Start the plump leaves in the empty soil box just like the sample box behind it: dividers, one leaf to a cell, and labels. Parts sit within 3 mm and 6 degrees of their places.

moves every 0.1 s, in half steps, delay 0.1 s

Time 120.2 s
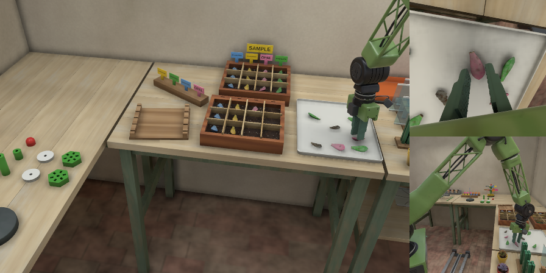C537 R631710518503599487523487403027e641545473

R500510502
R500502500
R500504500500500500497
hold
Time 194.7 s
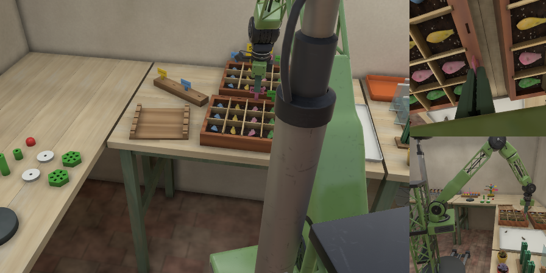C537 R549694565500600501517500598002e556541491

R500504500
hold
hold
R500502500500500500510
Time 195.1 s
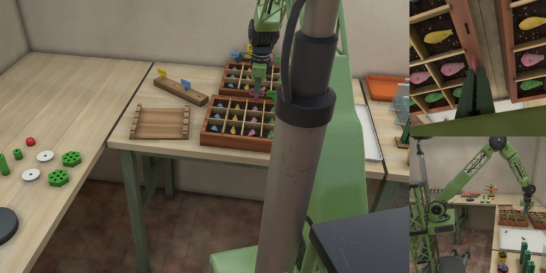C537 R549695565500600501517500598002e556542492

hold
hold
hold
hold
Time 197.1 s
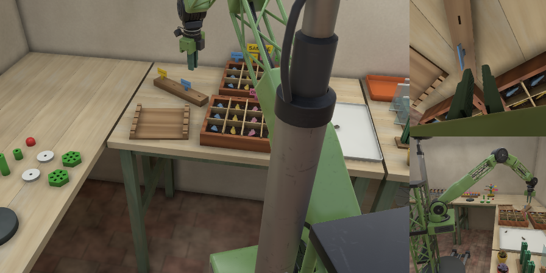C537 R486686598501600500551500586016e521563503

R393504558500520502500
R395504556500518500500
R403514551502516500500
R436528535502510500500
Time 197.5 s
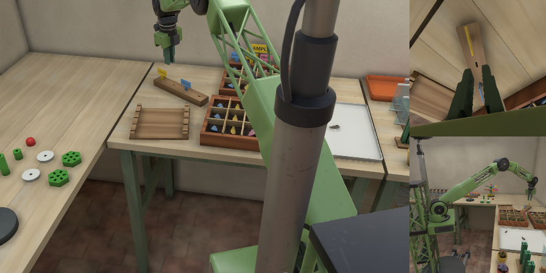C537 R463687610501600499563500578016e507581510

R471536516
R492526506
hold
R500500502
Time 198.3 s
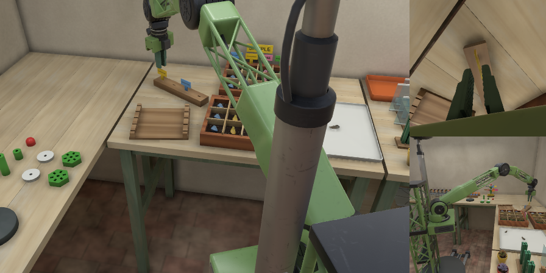C537 R457693613500600500565500576016e501592514

R500538502
R500524500
R500514500
R500512500
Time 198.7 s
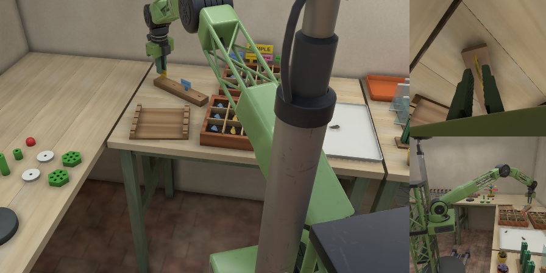C537 R457699614500600500565500576016e501595515

hold
hold
R500500500500500500484
hold
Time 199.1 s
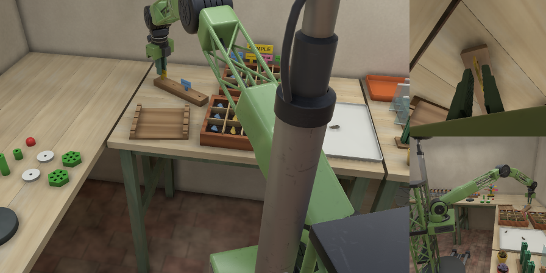C537 R457700614500600500565500576016e501595515

hold
hold
hold
hold
R500480500
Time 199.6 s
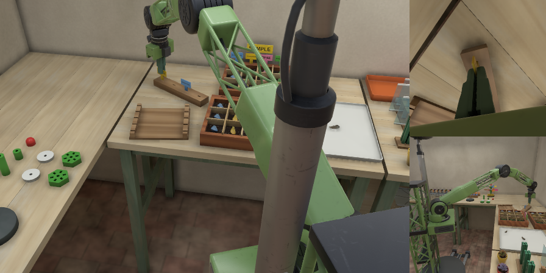C537 R457700614500600500565500576002e501595515

R502456500
R506426496
R517412491500498500500
R546420472500492500500
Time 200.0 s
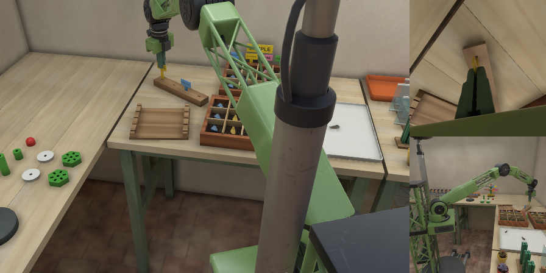C537 R457692613500600500565500576002e502591513

R577448454498484500500
R595476443498480500500
R599492439500480500500
R602498437500480500500
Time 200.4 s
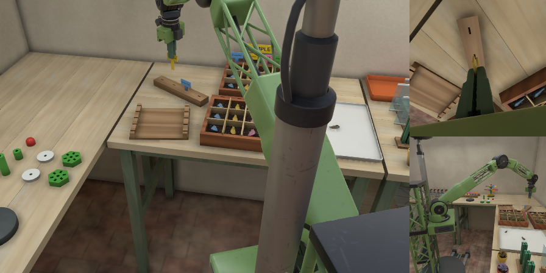C537 R472680605500600500557500582002e511572506

R604498438498480500500
R601500439498480500500
R601500439500480498500
R601498439500480498500
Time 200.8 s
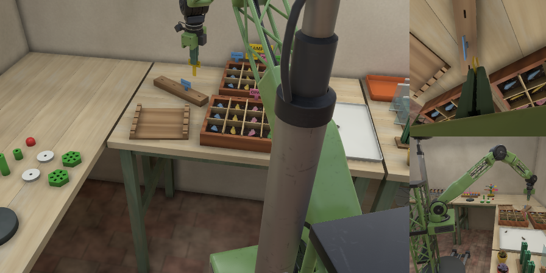C537 R494680592499600500544500590002e524556498

R601498439498480500500
R601500439498480500500
R599500439500480500500
R595508441500480498500
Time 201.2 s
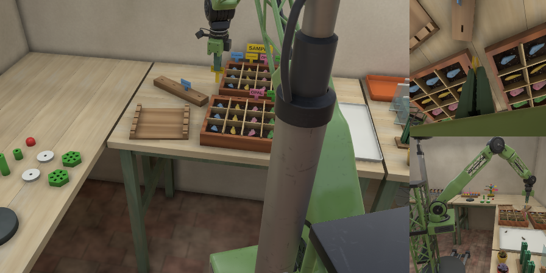C537 R515680579499600500530500595002e537544491

R585516449498482498500
R556530467498488500500
R527536485
R506528496
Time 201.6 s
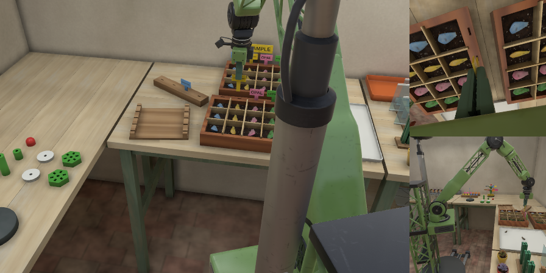C537 R533683568499600500518500598002e546539487

hold
hold
hold
hold
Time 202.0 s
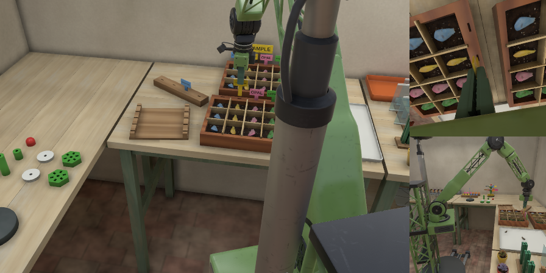C537 R534687568500600500517500598002e547540489

hold
R500510500
R500518500
R500520500
R500518500
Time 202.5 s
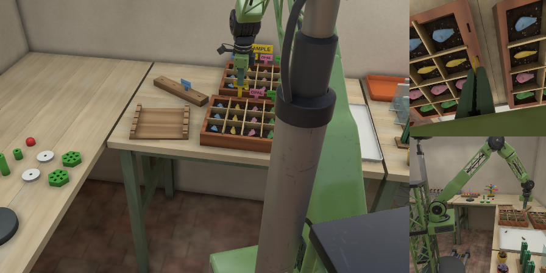C537 R534689568500600500517500598002e546541490

R500522500
R500526500
R500522500
R500514500
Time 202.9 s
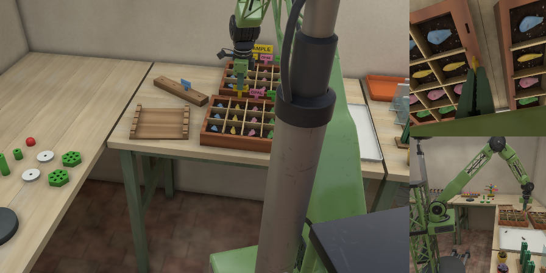C537 R534693568500600500517500598002e546544492

R500508500
hold
hold
hold
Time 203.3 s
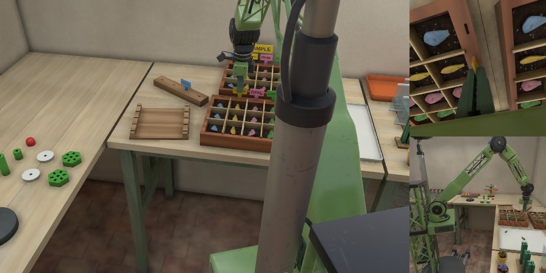C537 R534695568500600500517500598002e546545493

R500500500500500500510
hold
hold
hold
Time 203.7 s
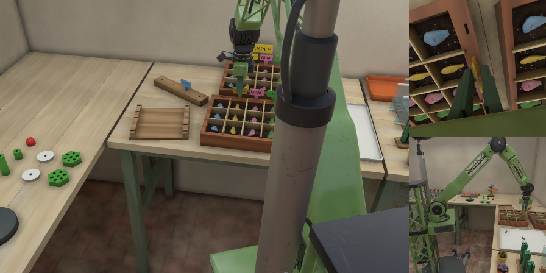C537 R534695568500600500517500598016e546545493

hold
hold
R500482500
R496464502
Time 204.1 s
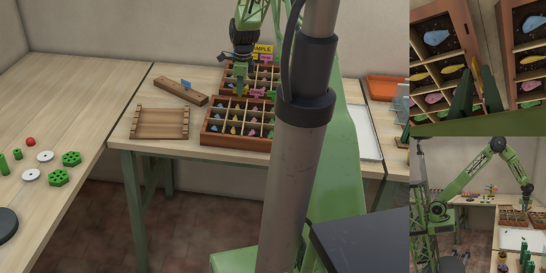C537 R534695568500600500517500598016e546545493

R473454513500508500500
R444462527500518500500
R418478540500524498500
R403492545500528500500
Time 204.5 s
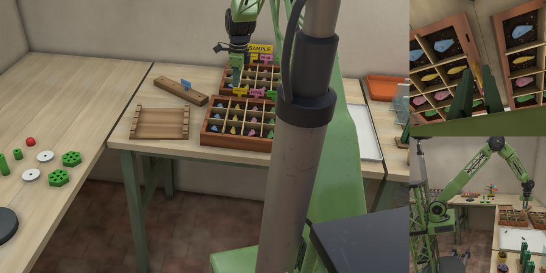C537 R528687571500600500524500597016e543542490

R397500548500530500500
R397502548500532500500
R397502548500532500500
R399502549502530500500
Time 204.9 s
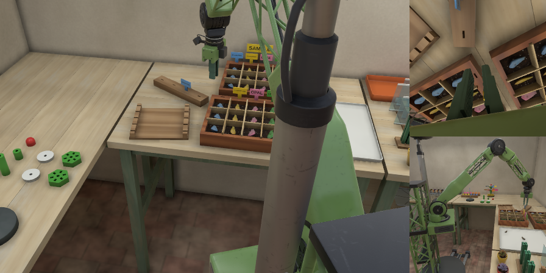C537 R504686582500600500547500588016e527552496

R405506545502528502500
R416516539500526502500
R444530527500518500500
R473534513
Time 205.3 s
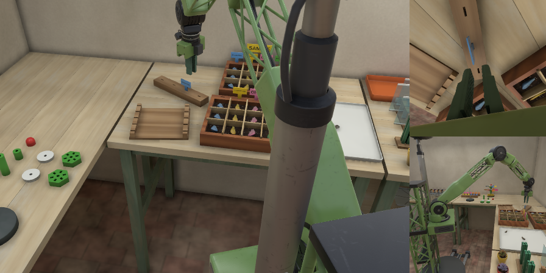C537 R486688590500600500562500578016e519560500

R494522504
hold
hold
hold
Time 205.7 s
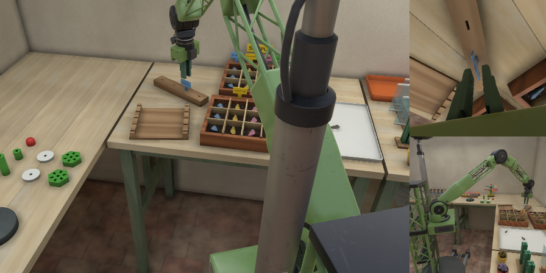C537 R483693592500600500565500576016e516564502

R500520498
R498536496
R498538498
R500526500
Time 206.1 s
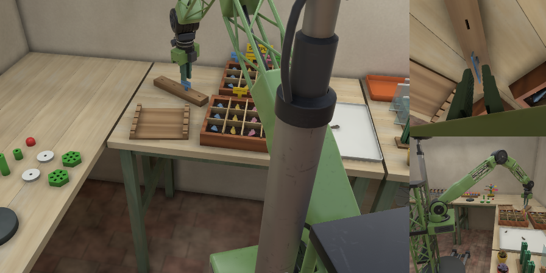C537 R483696591500600500565500576016e516566503

R502516500
R500510500
hold
R500500500500500500484
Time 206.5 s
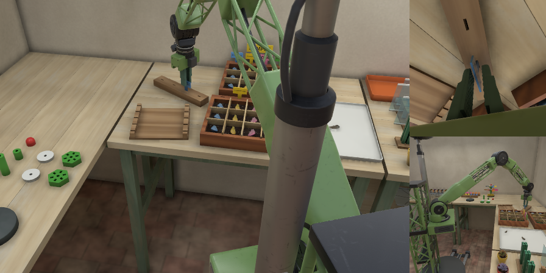C537 R483700591500600500565500576016e515568505

hold
hold
hold
hold
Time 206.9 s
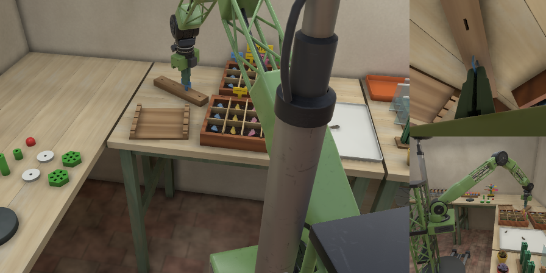C537 R483700591500600500565500576003e515568505

hold
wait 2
R500478500
R500454500
R506422494500498500500
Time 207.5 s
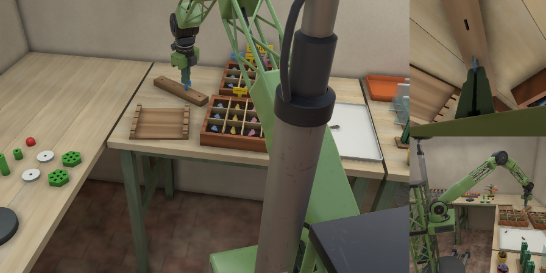C537 R483697591500600500565500576002e515567504

R521408487500492500500
R554420469500478500500
R583452452500464500500
R601484441498456500500
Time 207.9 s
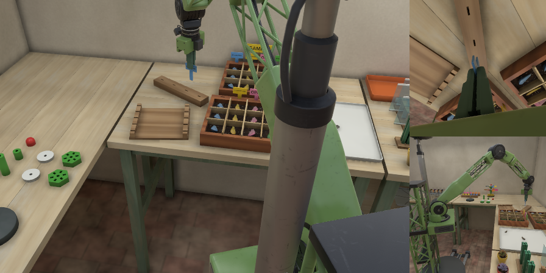C537 R491681587500600501556499583002e521556497

R606496438498454500500
R601506439500456500500
R591516445500460500500
R560530463498474498500
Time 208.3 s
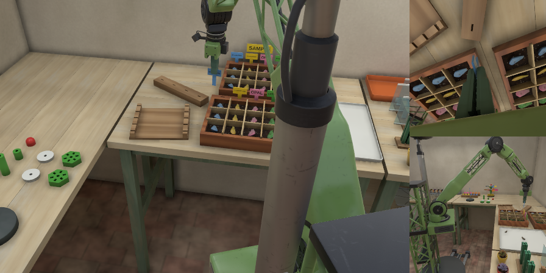C537 R512681574499600501526499597002e534543489

R527540483498488498500
R506530496
hold
hold
